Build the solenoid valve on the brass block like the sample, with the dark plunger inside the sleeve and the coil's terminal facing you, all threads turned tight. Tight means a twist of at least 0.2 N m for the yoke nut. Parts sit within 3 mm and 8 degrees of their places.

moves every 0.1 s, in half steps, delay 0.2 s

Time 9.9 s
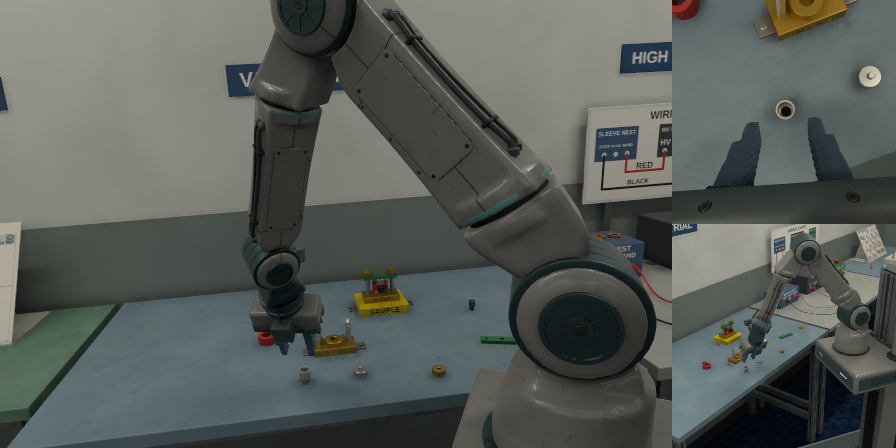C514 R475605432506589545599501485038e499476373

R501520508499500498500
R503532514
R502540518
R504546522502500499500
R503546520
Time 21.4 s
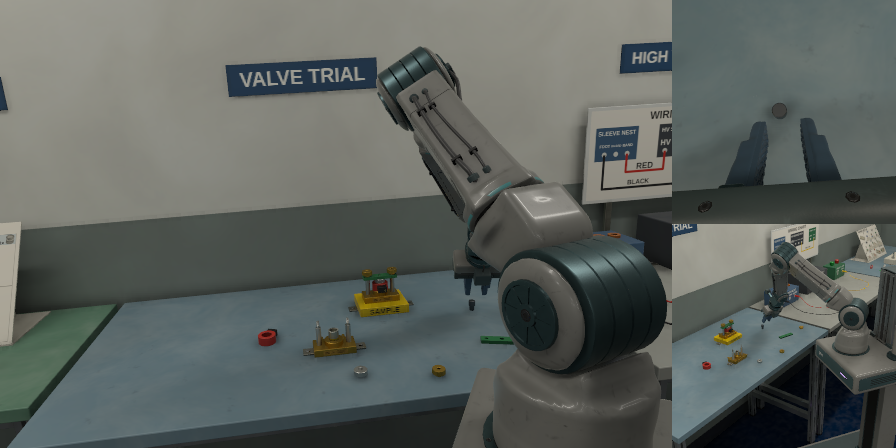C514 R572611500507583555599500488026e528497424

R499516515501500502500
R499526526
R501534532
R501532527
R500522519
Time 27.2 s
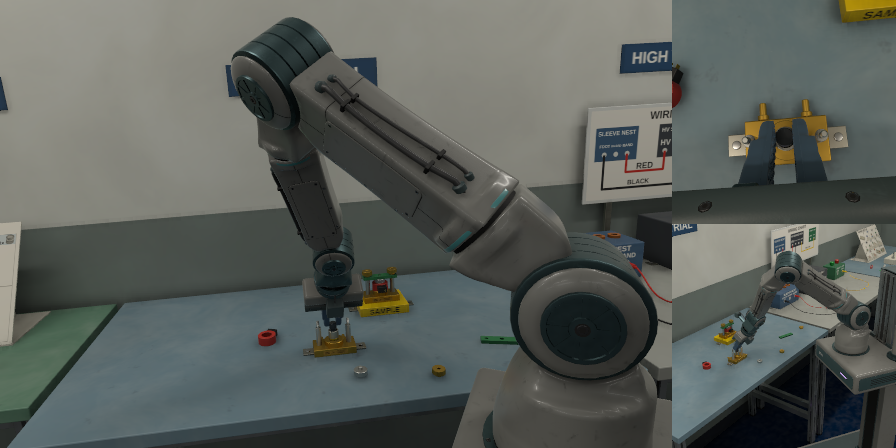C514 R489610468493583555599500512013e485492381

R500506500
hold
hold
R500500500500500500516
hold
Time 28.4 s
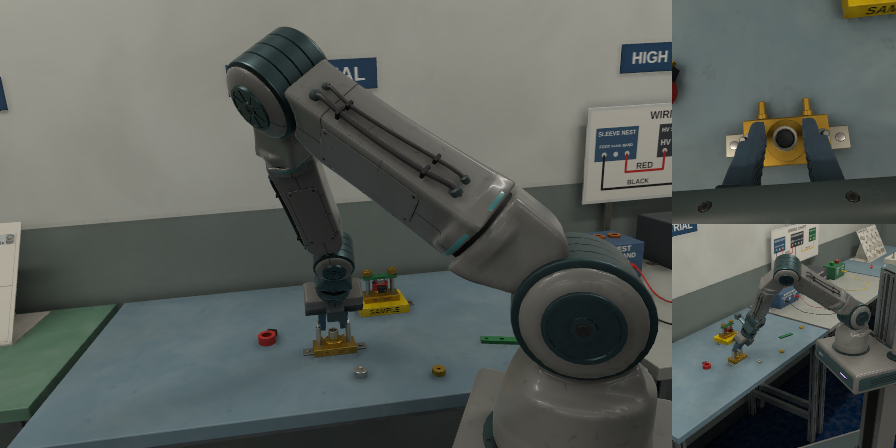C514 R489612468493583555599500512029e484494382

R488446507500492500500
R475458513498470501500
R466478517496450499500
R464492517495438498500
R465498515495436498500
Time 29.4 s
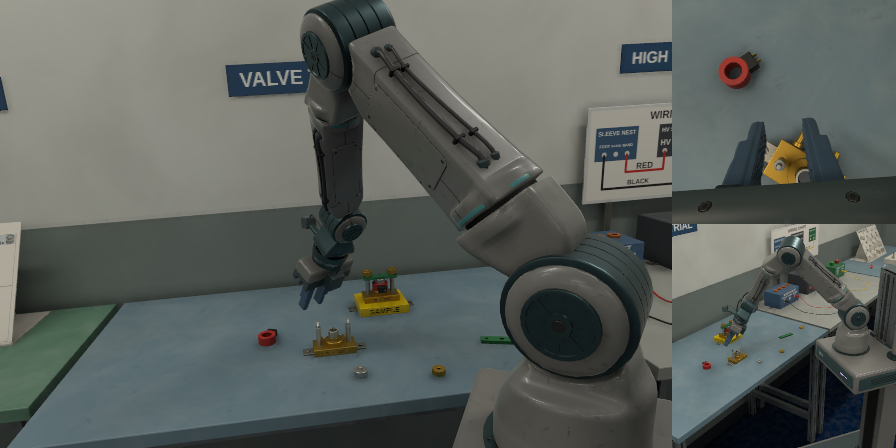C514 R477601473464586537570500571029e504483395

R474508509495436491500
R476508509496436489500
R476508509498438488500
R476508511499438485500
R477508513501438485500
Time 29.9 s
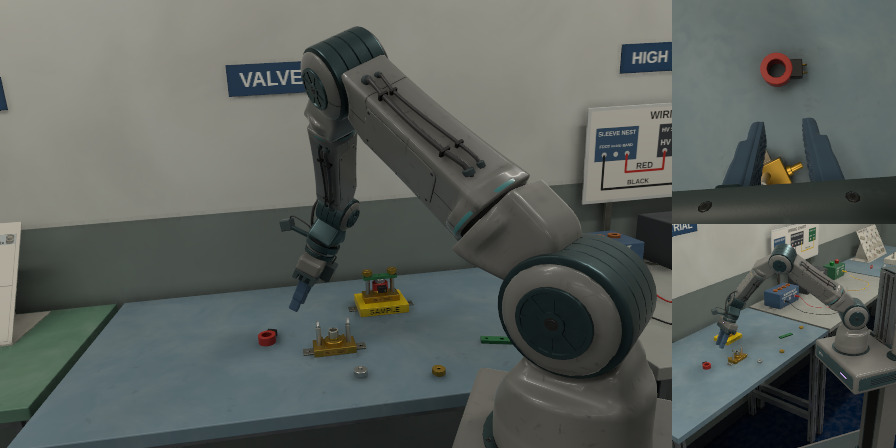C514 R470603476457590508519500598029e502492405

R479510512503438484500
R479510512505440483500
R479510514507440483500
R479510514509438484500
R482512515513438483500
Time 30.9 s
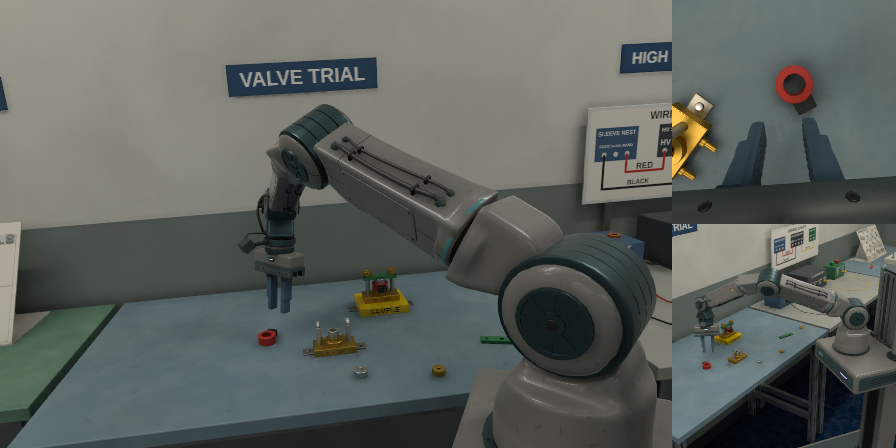C514 R459608483492599490419500559029e492516413

R483528512511470496500
R491526510
R498516505502498499500
hold
hold
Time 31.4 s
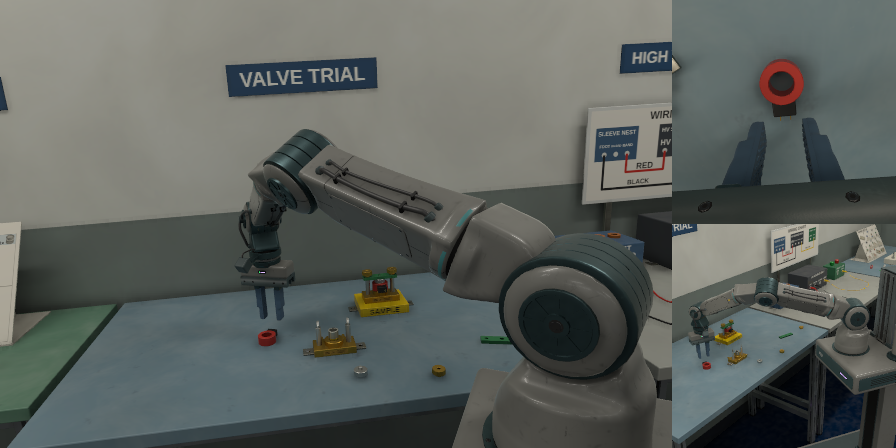C514 R455615487500600500404500529029e486524411

hold
R499508498501500502508
R499518498
R500530494498498501500
R500536494
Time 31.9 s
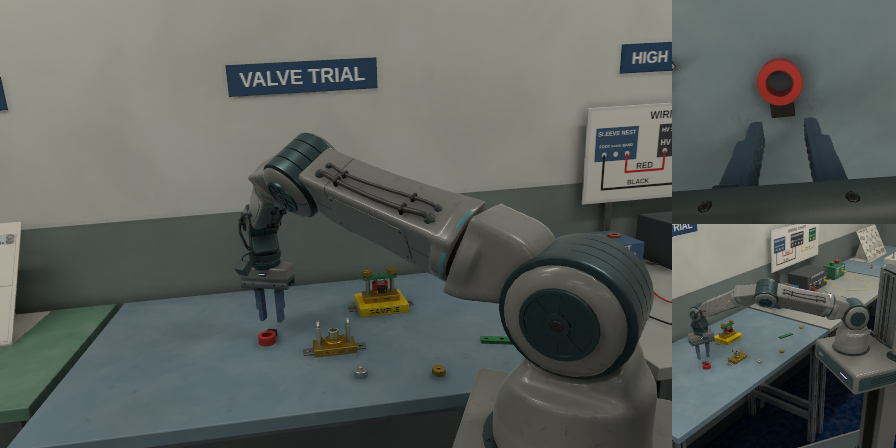C514 R455616487500600500404500529032e486524411

R498532494500498500500
R499522496
R499512496
hold
hold
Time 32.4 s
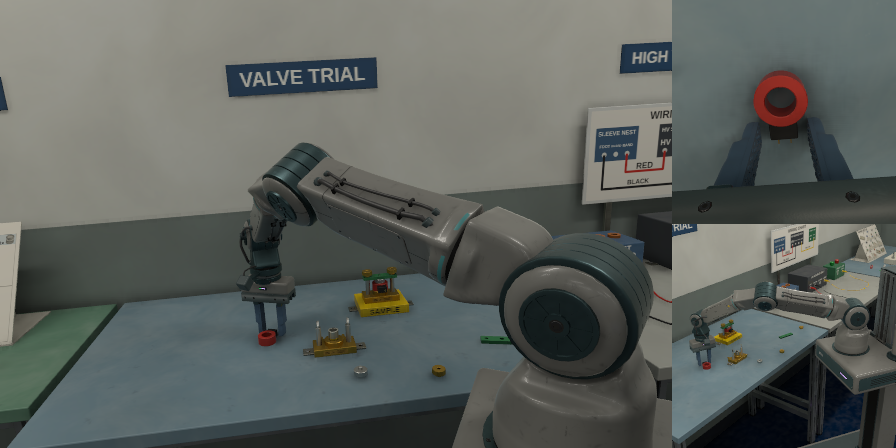C514 R454624486500600500404500528037e485528412

hold
R501498502500500500474
hold
hold
hold
hold
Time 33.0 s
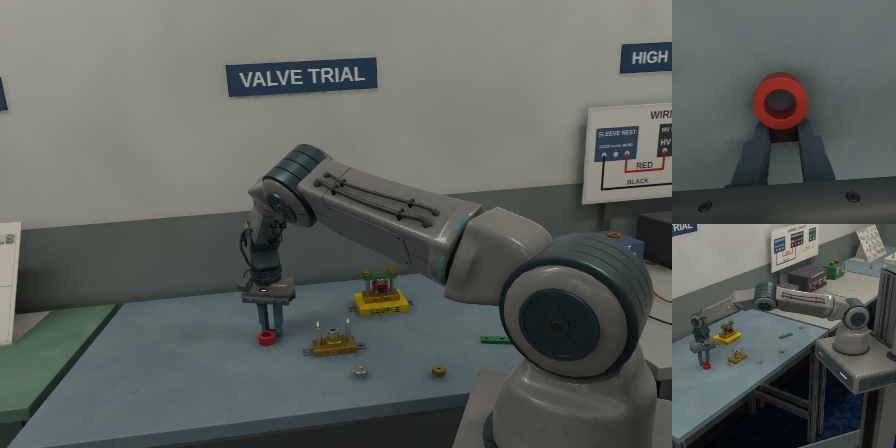C514 R454624486500600500404500528021e485528412

hold
R500486500
R502472499500504500500
R508454493500518500500
R515446488500536500500
R519450487500552500500
R522462484500564500500
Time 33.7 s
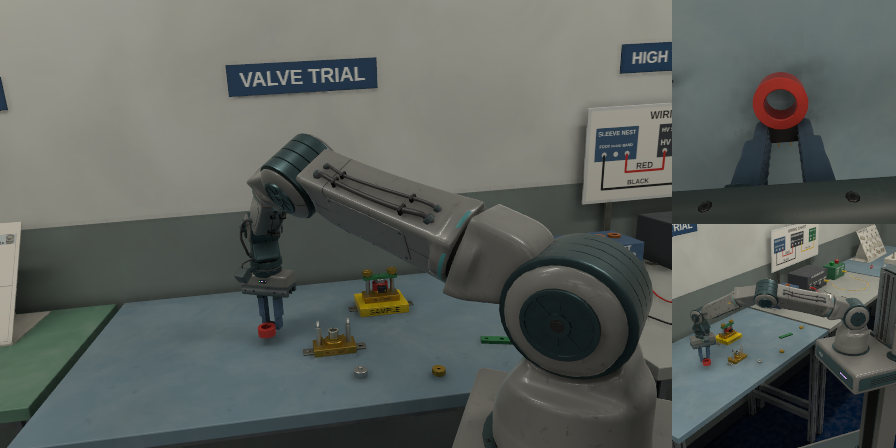C514 R455617485500600500407500536021e485525411

R524474483500568500500
R525476480500568500500
R527478480500568500500
R527480480500568500500
R529484479500566500500
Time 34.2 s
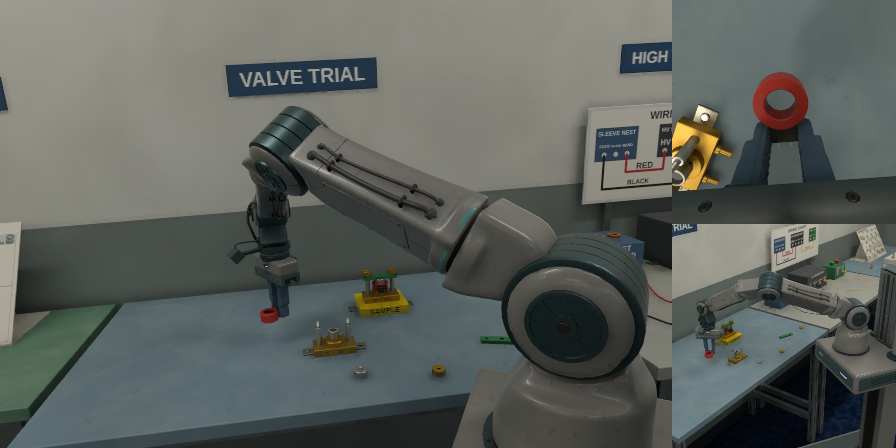C514 R461609480500600500442500582021e484515404

R530486478500566500500
R530486478500568500500
R530486478500568500500
R530488477500568500500
R532492476500568500500
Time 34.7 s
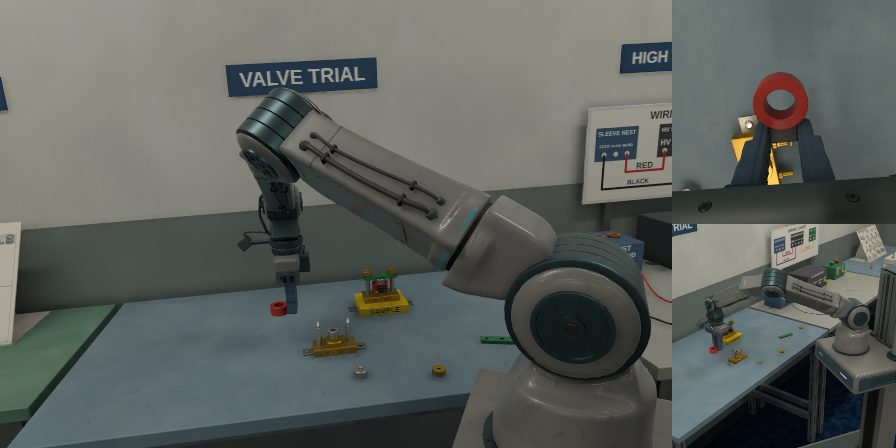C514 R469605475500600500500500600021e482510397

R532492476500566500500
R532492478501566502500
R532492478501568502500
R532492478500568500500
R530494477500568500500
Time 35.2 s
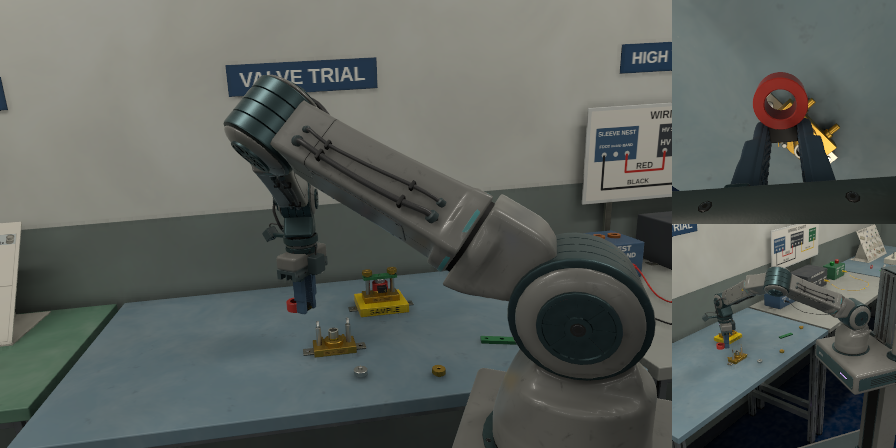C514 R477603469500600501558500581021e480506390

R530496477500568500500
R534500475500568500500
R534506475500564500500
R532526476500548500500
R529542479500530500500
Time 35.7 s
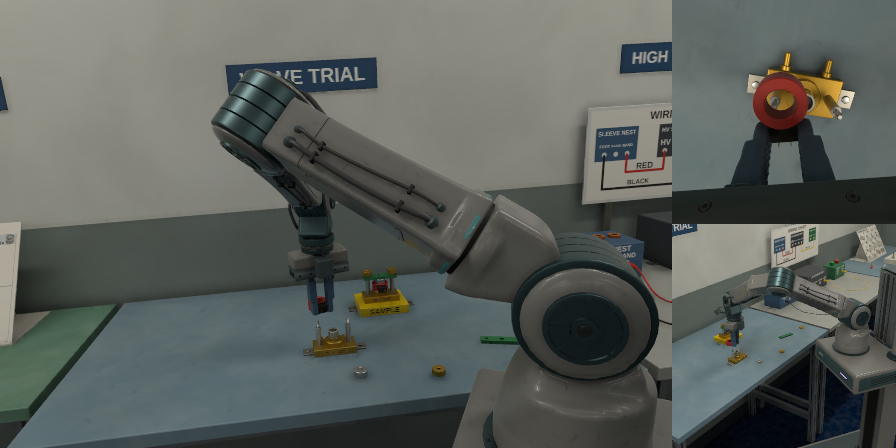C514 R486602463500600500595500532021e478505384

R517546488500514500500
R508534497
R500518500
R500506500
R500500500500500500500
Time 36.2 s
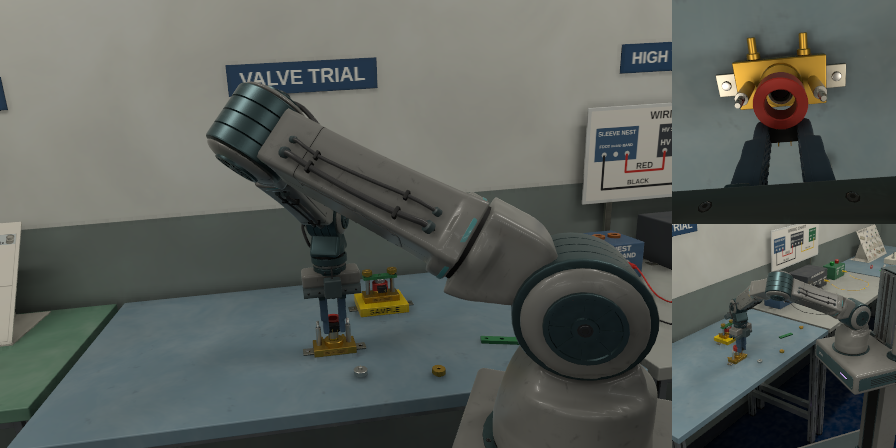C514 R491611459500600500599500513021e476508384

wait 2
R500500500
R500502500
R500506500
R500508500
R500508500
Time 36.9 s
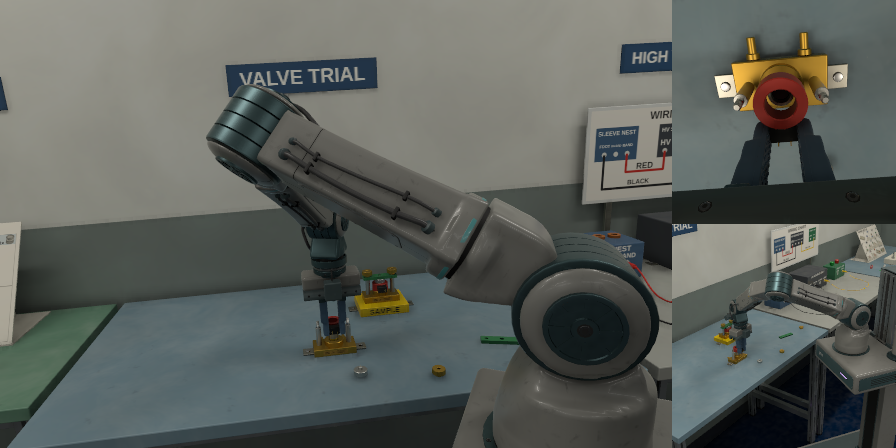C514 R490612459500600500599500513021e475509385

R500508500
R500510500
R500512500
R500510500
R500510500e494512502
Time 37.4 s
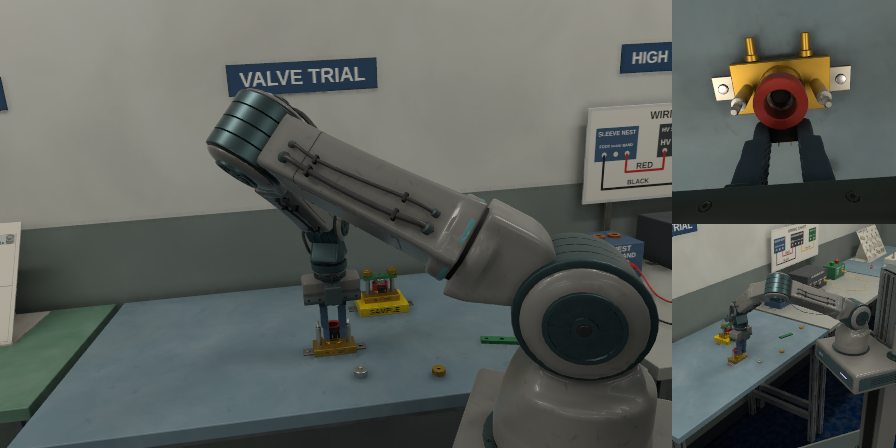C514 R490614459500600500599500513021e475510385

R500510500
R500510500
R500510500
R500508500
R500506500
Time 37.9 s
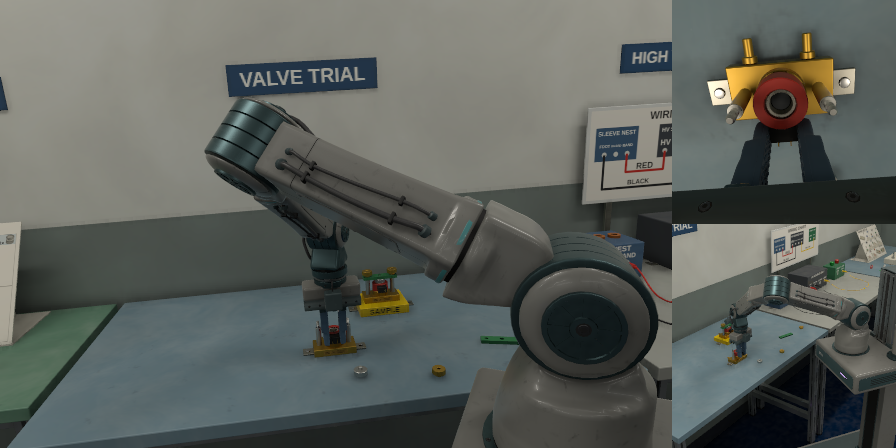C514 R490617459500600500599500513021e474512386

R500500500
hold
hold
hold
hold
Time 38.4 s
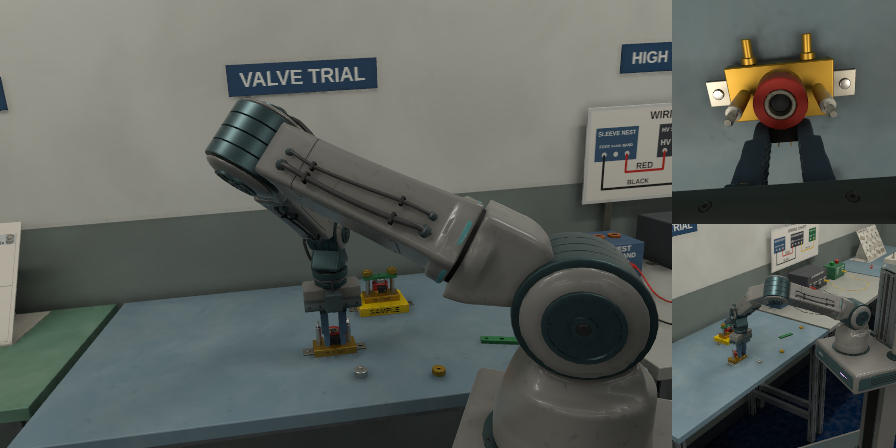C514 R490618459500600500599500513021e474512386

hold
R500500500500500500517
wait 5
R500488500
R500474500
R499456498
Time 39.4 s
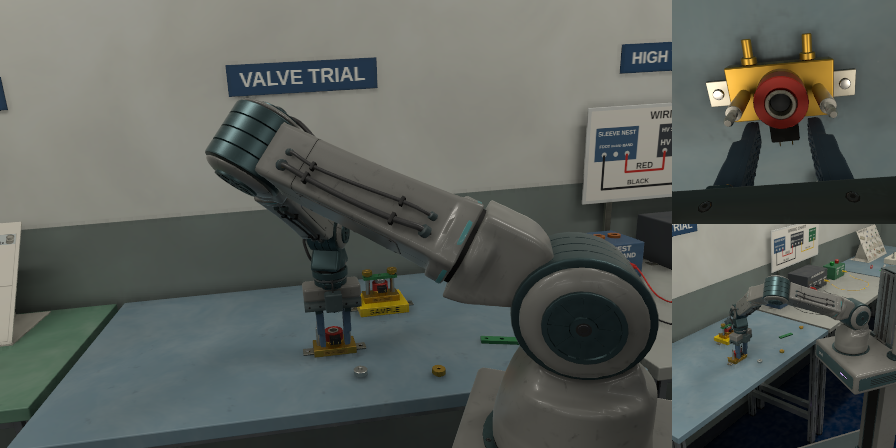C514 R490618459500600500599500513038e474512386

R501444497
R506440487506506500500
R511446471513514502500
R516470450529526502500
R522496437540536500500
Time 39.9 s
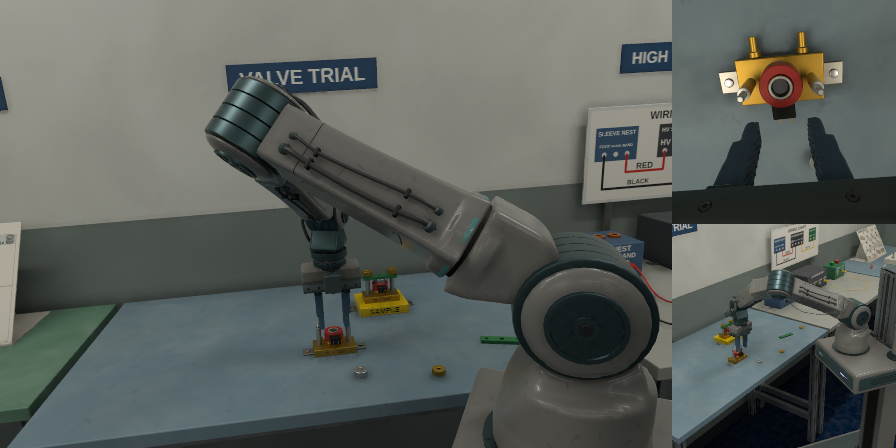C514 R491606458500600502599500511038e476505382

R526516429545542496500e476498373
R528526430547544494500
R528536441542540491500
R524542453535532490500
R515540471521520493500
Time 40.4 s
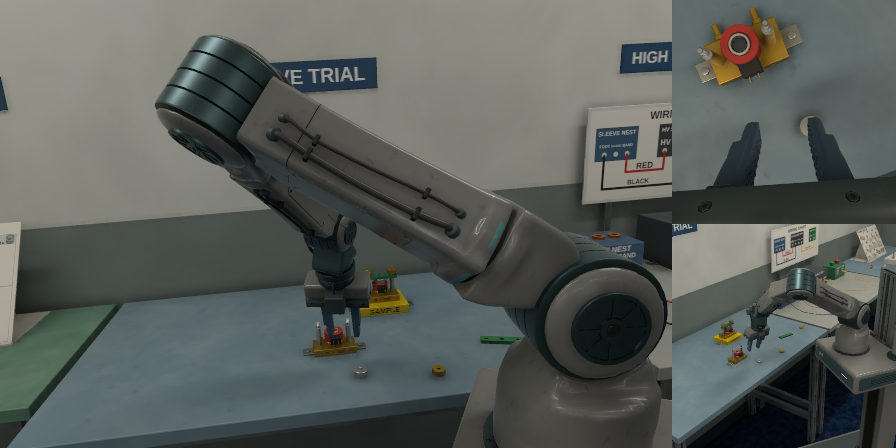C514 R497606443507594535598500480038e472500353

R505532485
R503518497
hold
hold
hold
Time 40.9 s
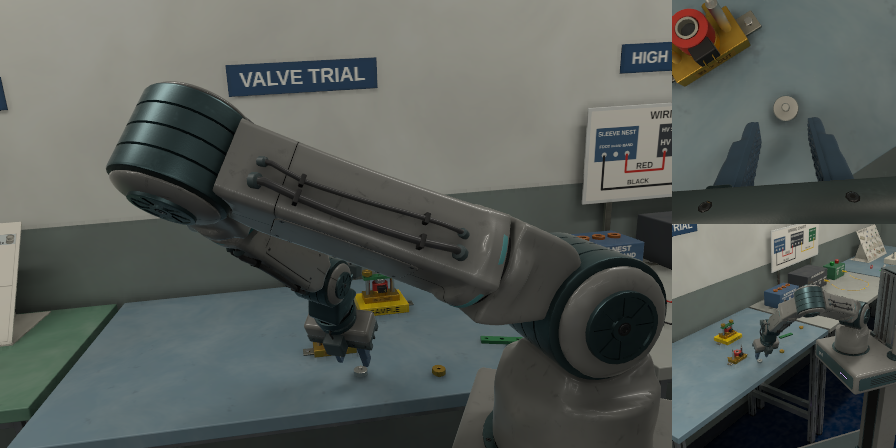C514 R500614436518586548593501464038e467510342

hold
hold
R498500501
hold
R498500501
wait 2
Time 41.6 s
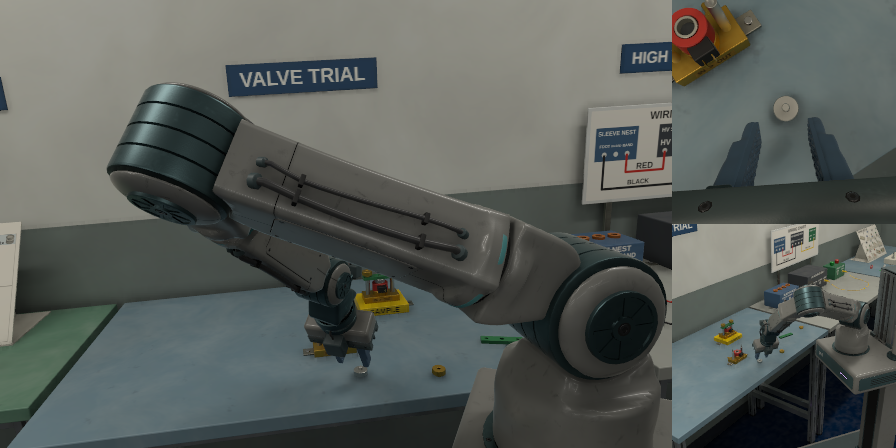C514 R500614436518586547593500464038e467510342

hold
R503508508502500499504
R507516514
R512528521499500498500
R514534527e479550529
R511532526e481548524
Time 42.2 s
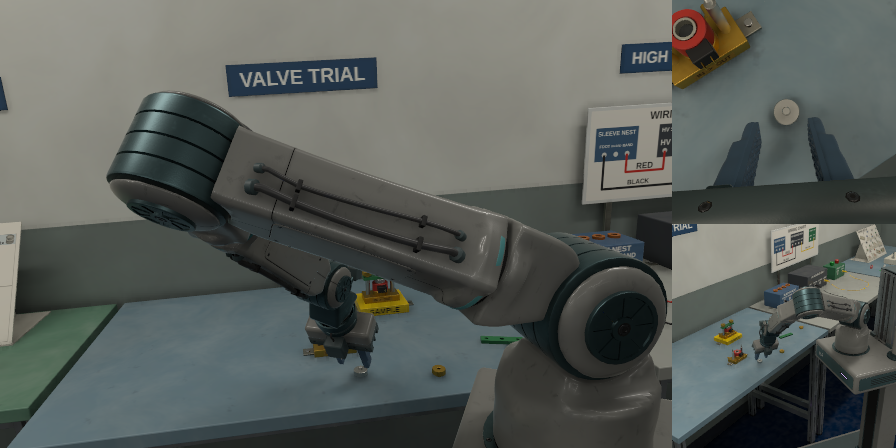C514 R501616437518586548593500464038e466512343

R507522519e487534517
R505512509e495516508
Re499506503
R500500500
hold
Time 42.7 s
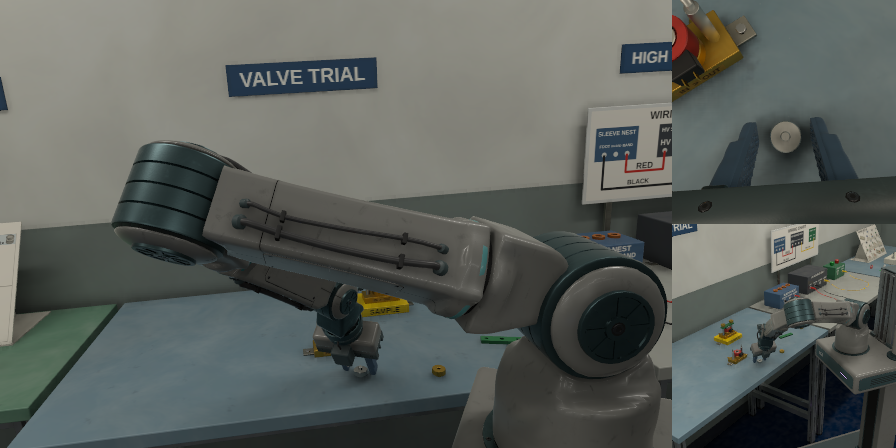C514 R503622442518586548593500464042e462521349

R500500500500500500474
hold
hold
hold
hold
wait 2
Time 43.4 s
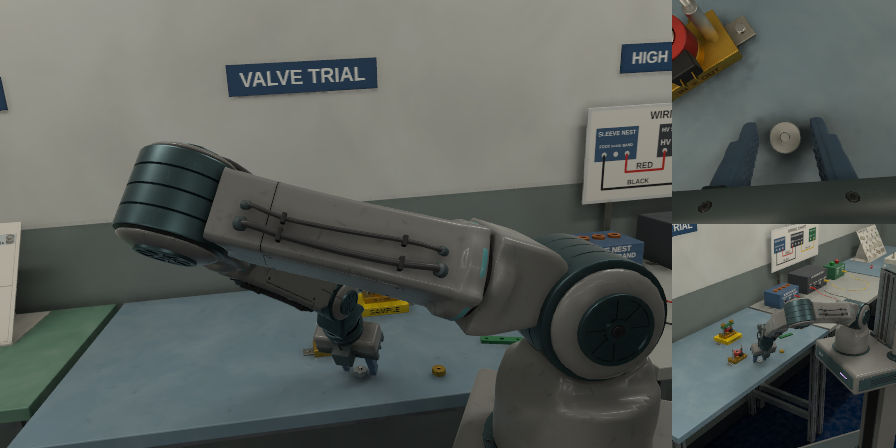C514 R503623442518586548593500464042e462521349

hold
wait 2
R500486500
R499470503500498500500
R493446511500490500500
R487428524500480500500
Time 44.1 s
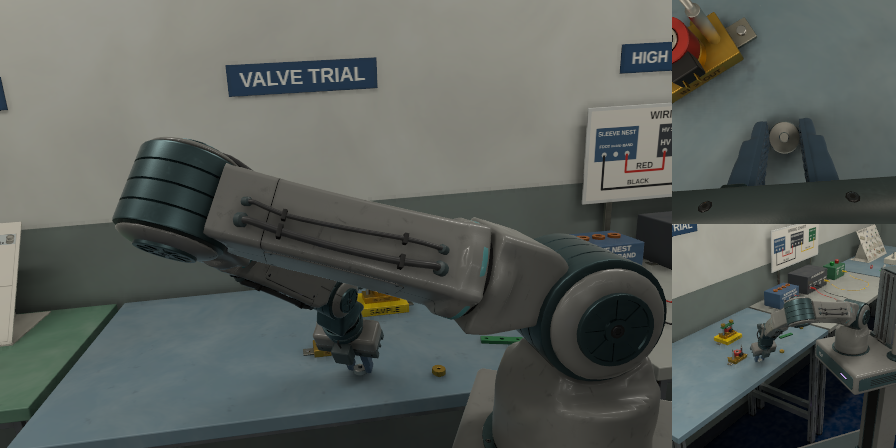C514 R503621442518586548594499465024e463520349

R475422547500466500500e519454510
R464430570502456499500e513470529
R455448586502452499500e509486554
R452468592500454500500e505498568
R461504576501466502500e498520566
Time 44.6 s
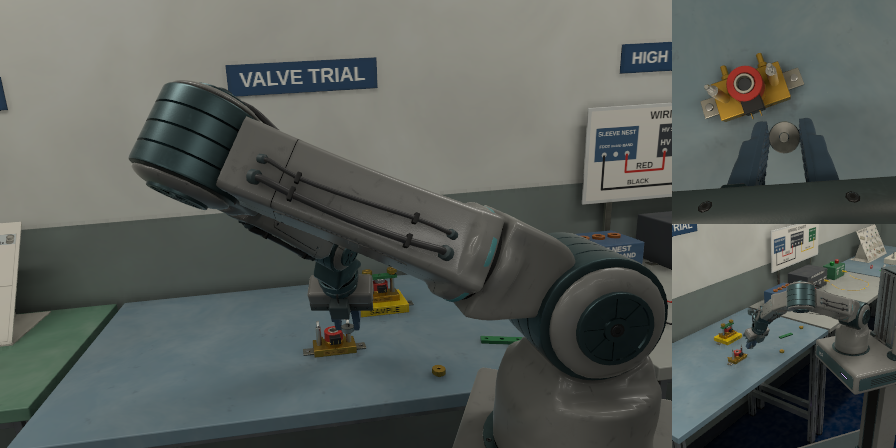C514 R498605452507586551599499487024e467509351

R473534550501480502500e491538552
R487544524
R496536506
R500518500
R499506498500498500500
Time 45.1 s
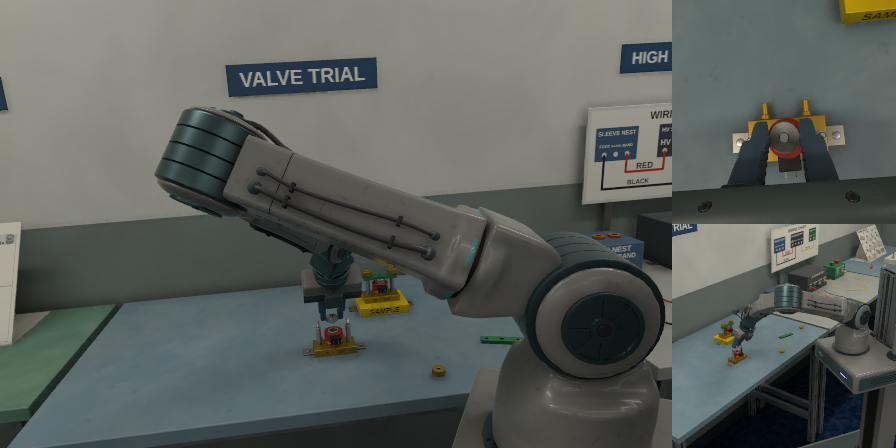C514 R489608468494586551599500512024e467514366

hold
R500500500500500500500
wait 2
R502500499
R502502499
R503504501
R501508502
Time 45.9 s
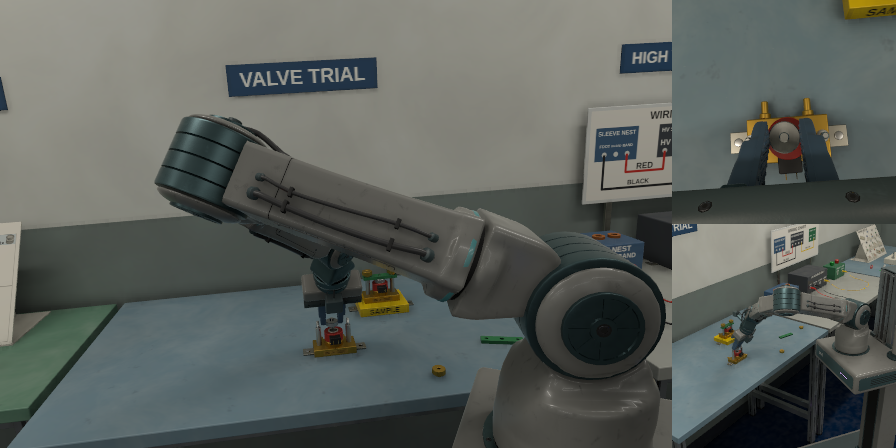C514 R489609468493586551599500513024e466516366

R500510500
R500510500
R502510499
R500510500
R500510500
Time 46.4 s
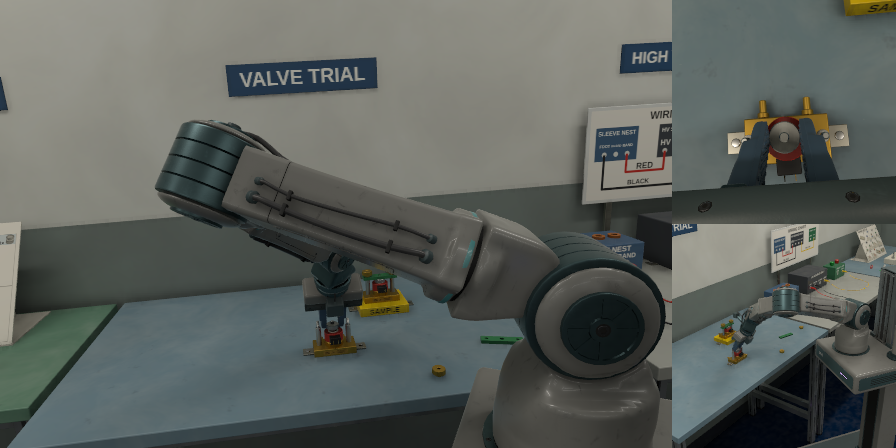C514 R489611468493586551599500513024e466517367

R500500500
hold
hold
hold
hold
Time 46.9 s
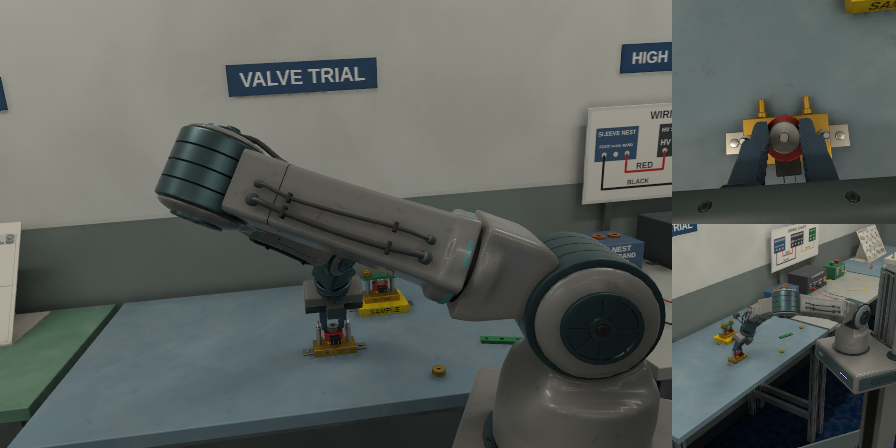C514 R490612468493586551599500513024e465518367

hold
R500500500500500500510
R500500500500500500505
hold
hold
hold
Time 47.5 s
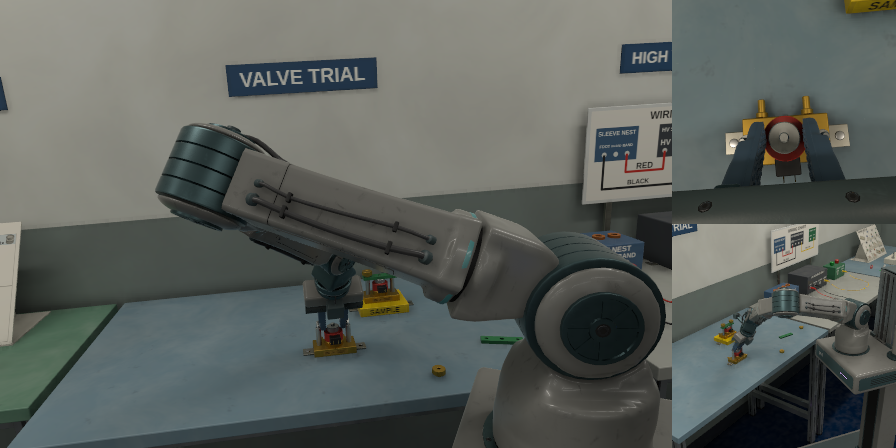C514 R490612468493586551599500513029e465518367

hold
R500486500
R502470499
R512452498
R526444497498502501500
R561456493494504500500e521460512
R596476489489508498500e522470532
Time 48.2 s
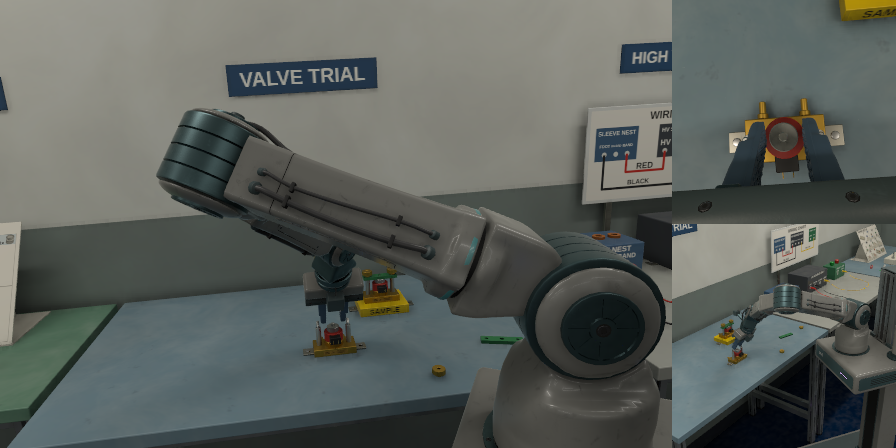C514 R490607468493586551599500513029e467513366

R614496487486512497500e524478549
R618506485485514499500e525484559
R618510485487514500500e525494563
R618512485491514499500e526500565
R619512487496514499500e526504567
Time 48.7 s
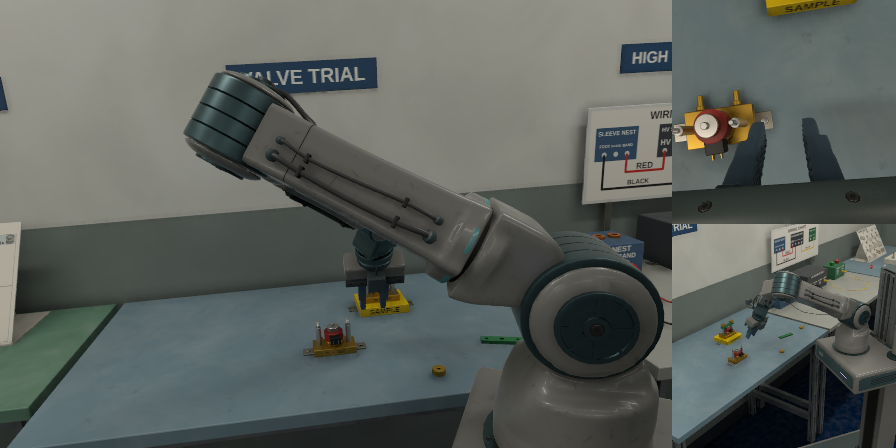C514 R514601465498590543600500505029e473505375

R617512488500514500500e529508568
R617512490506514498500e531514569
R617512490510512498500e530522572
R616514490512512498500e534532577
R614516491514514497500e539544579
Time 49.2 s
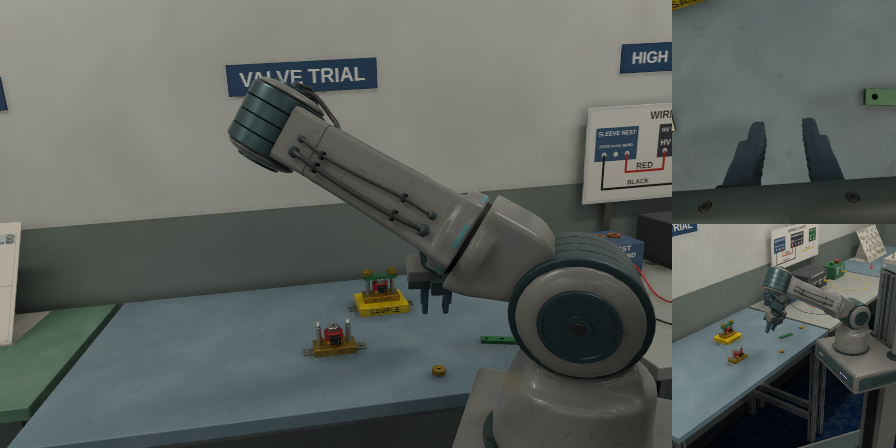C514 R545604462503591541600500493029e481506393

R604526493514512497500e542552581
R588536492510508498500e542558576
R557536494506504500500
R526530497
R506516500
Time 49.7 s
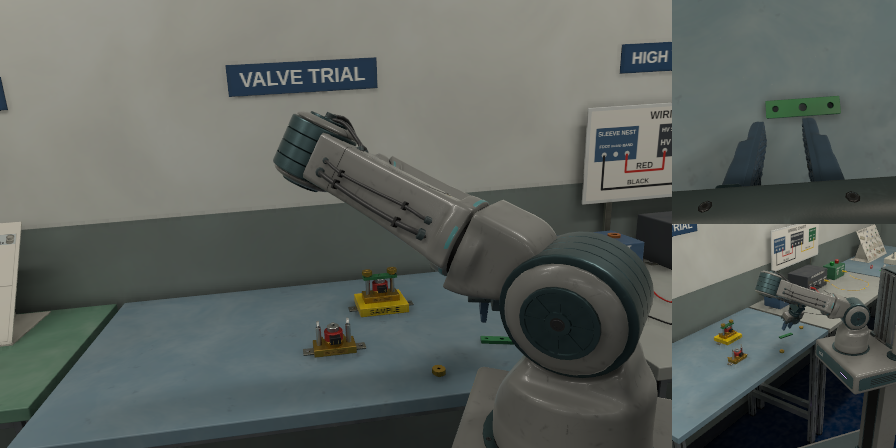C514 R572610460509586550598500483029e491518414

hold
R500502500
hold
R500500500500500500540
R500504506499500498540
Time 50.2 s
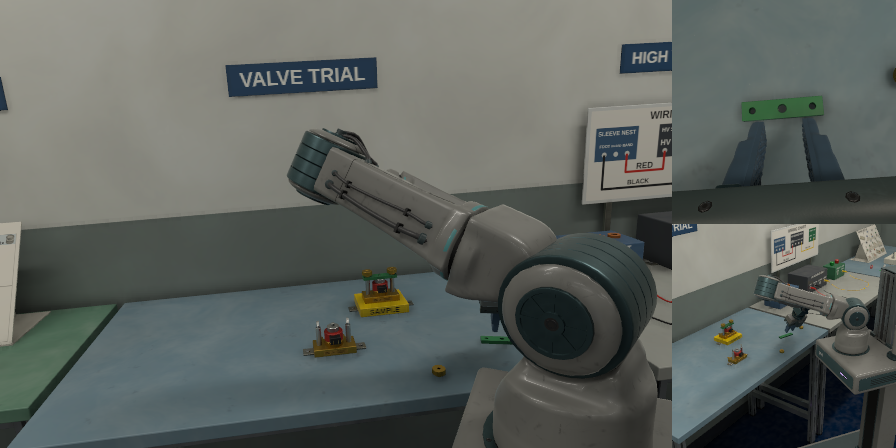C514 R576614459509585551598500482029e494523418

R500510511499500498540
R500516513500500500531
R501518515
R502518516
R502518516
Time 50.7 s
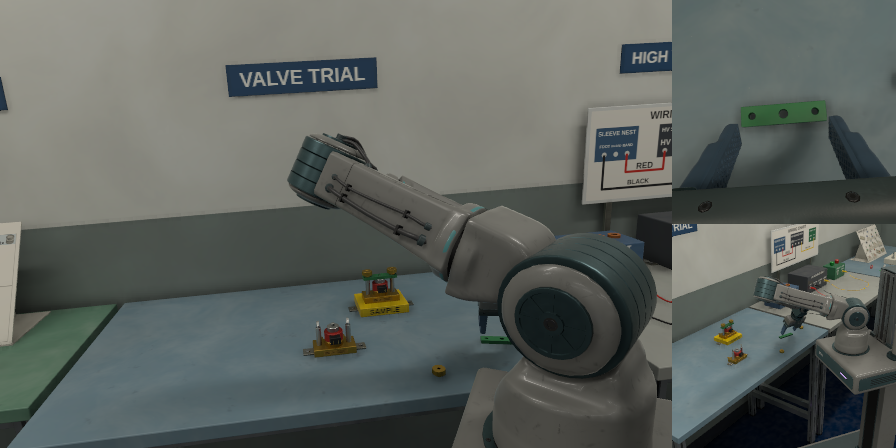C514 R576616461510585551598500482072e494524419

R503518514
R503518514
R502518512
R502516512
hold
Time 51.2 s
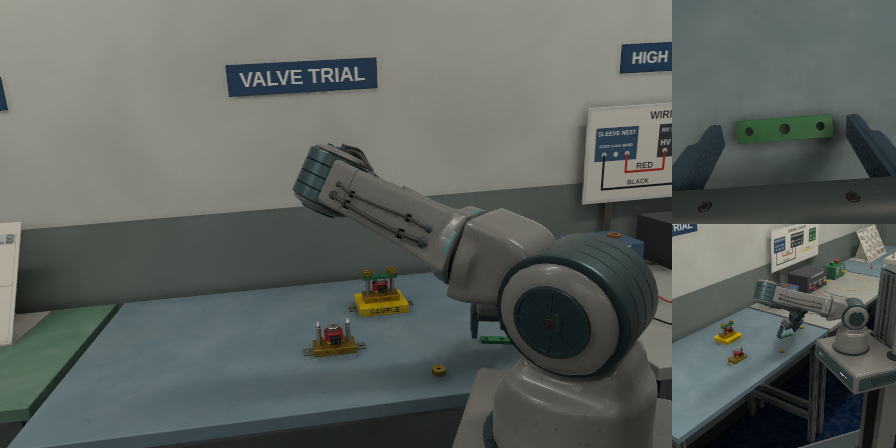C514 R576622465509585551598500482100e495528421

hold
hold
hold
R500500500499500498474
hold
R500500500500500500500
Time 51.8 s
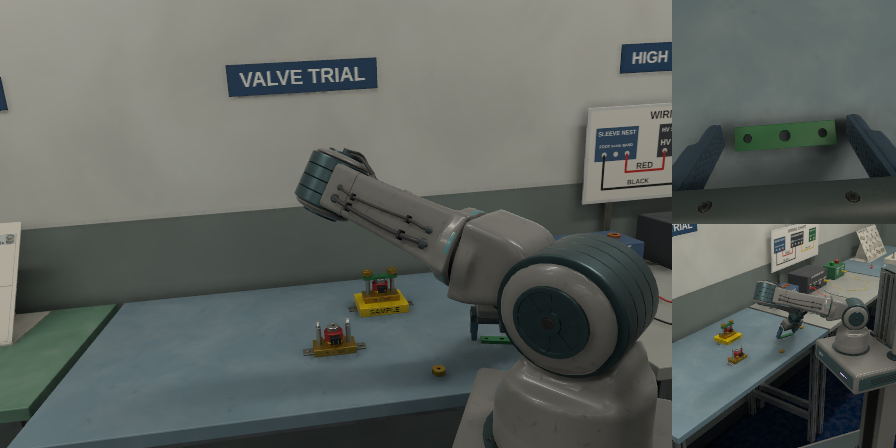C514 R577623467509585551598500482100e496530422

hold
hold
hold
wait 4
R502486499
R497470499
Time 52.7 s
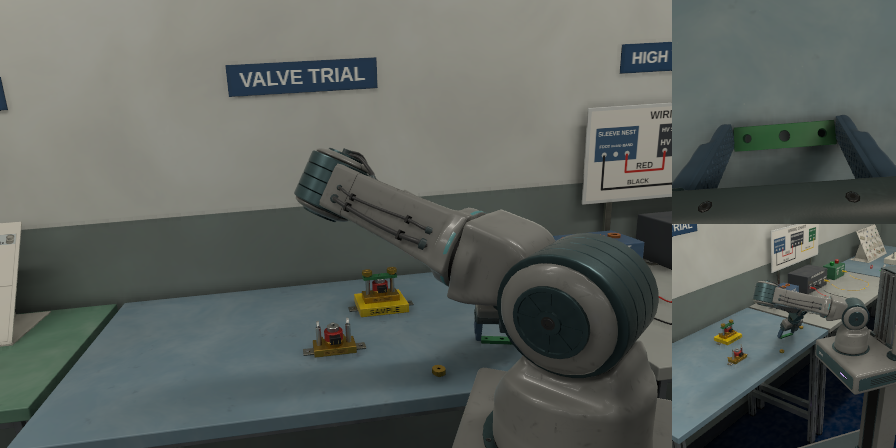C514 R577623467510585551598500482083e496530422

R483448500
R460432500500496500500e470440453
R430434502500492500500
R407448502500490500500
R393464503500488500500
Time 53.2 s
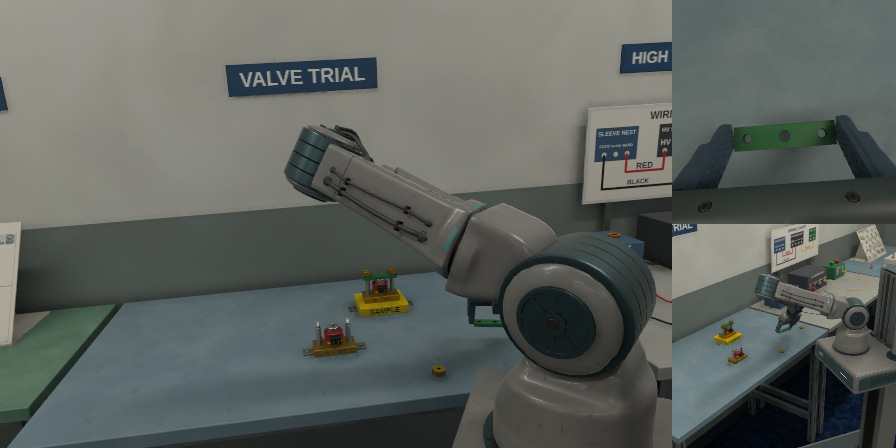C514 R571611467509585551599500484083e493521417

R386474503500488500500e449468410
R384482501500488500500
R384484501500486500500
R386484501501486502500
R386486501501488502500e475478426
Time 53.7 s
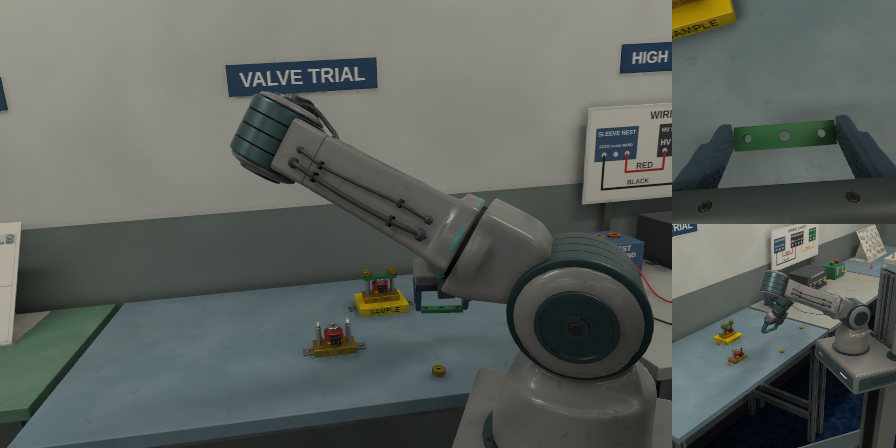C514 R543604467504585552600499494083e480510394

R384486501501488502500e481482430
R384486501500486500500e488482436
R386488503500486500500e490484444
R386492503501488502500e491490452
R394504502501490502500e489502464
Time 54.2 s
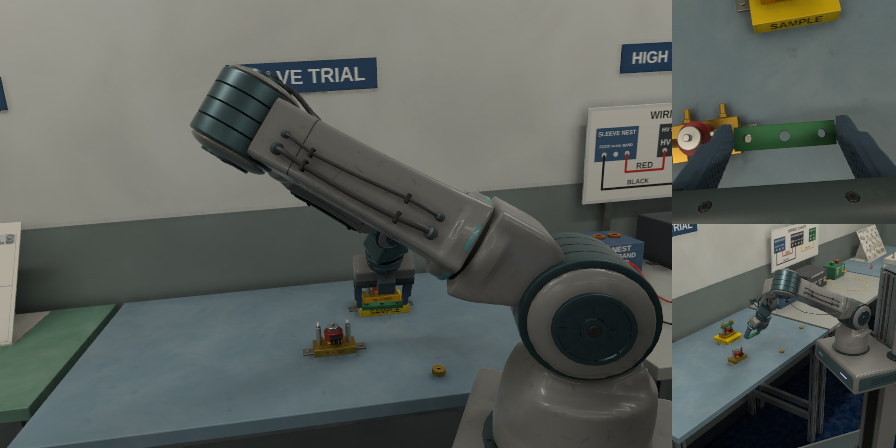C514 R512600467497585552600500506083e474504375

R409516501
R441522500500496500500
R470524500
R491516499
R500506500
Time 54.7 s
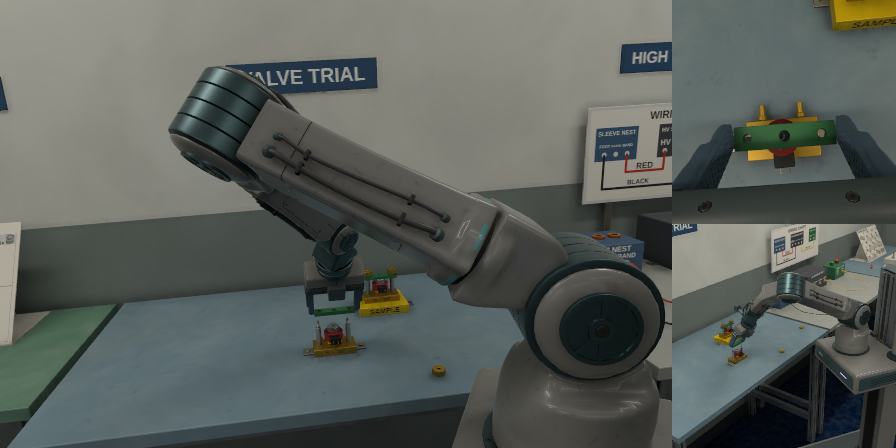C514 R490603468494585552599500512083e471505367

hold
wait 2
R500500500
R500502500
R500506500
R500508500
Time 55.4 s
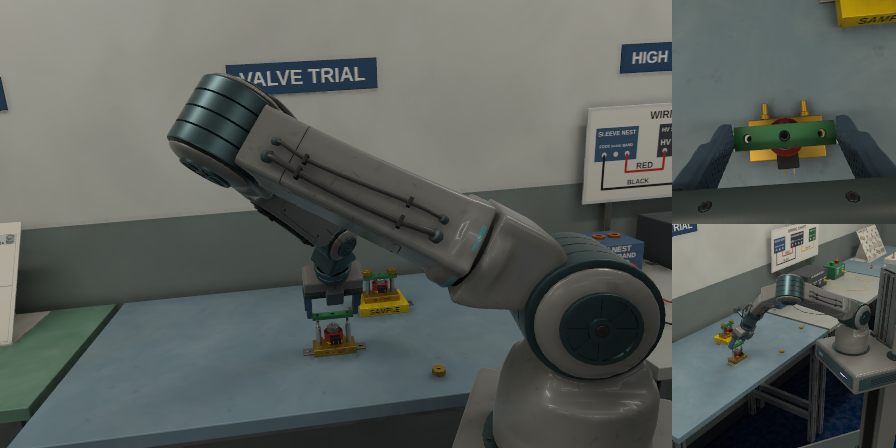C514 R490605468493585552599500513083e471506367

R500510500
R500510500
R500510500
R500508500
R500508500
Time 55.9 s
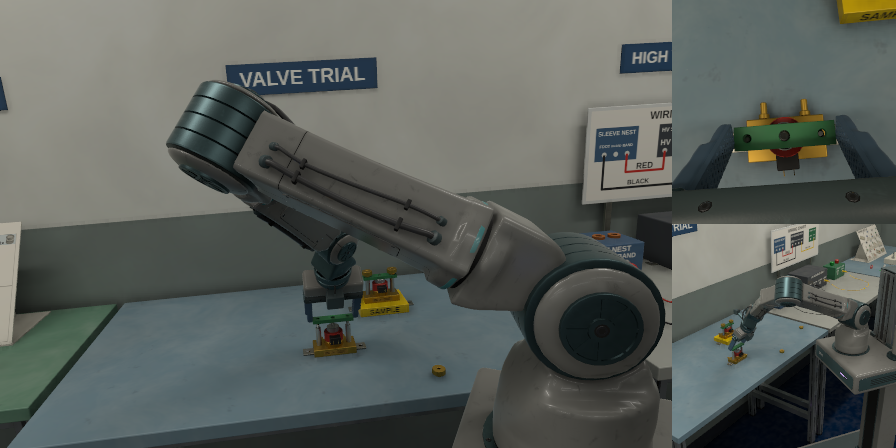C514 R490607468493585552599500513083e470508368

R499510498
R499510498
R500510500
R500506500
hold
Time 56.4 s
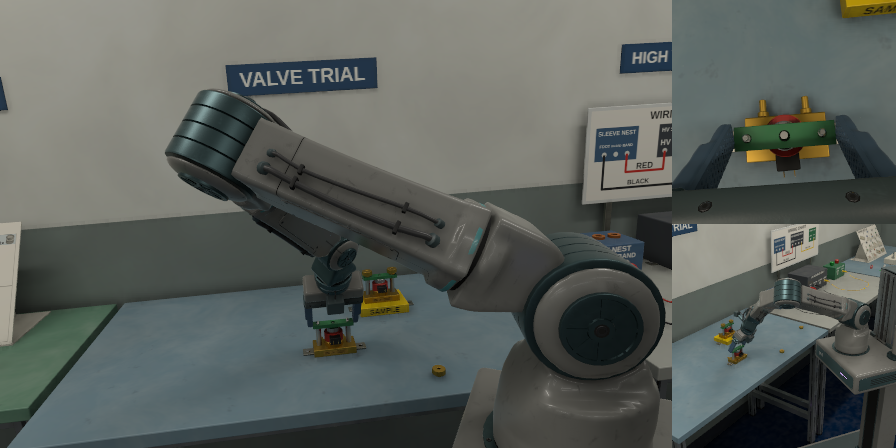C514 R490609468493585552599500513083e469510368

R500500500500500500500
hold
hold
hold
hold
